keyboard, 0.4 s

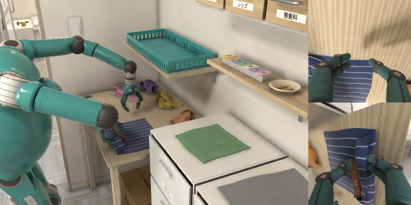R -200 820 1321, 46 87 18, -80 49 -33, 34, tips 0 -26 145, 12 25 147, -12 25 147. L -142 799 1598, -1 100 -1, 92 1 40, 42, tips 0 30 146, 12 -29 147, -12 -29 147. Base. Camera 868, -1 43 90, 100 3 0

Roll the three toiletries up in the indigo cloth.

R> d8 r5 w3 k2 j3
